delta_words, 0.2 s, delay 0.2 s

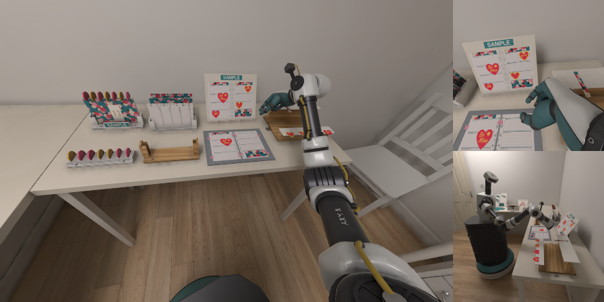R 190 350 607, -63 77 -5, 12 15 98, 12, tips 15 28 124, 15 66 126, 7 44 74, -10 40 66, -21 39 59. Base. Head -26 34. Camera 1262, 7 71 70, 100 -9 0

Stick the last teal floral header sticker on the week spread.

R right 50 up 11 away 7 tipaway 15 ccw 8 tipleft 4 close 1t500500500i500500500m500500500r500500500l500500500 B500500500 E501500
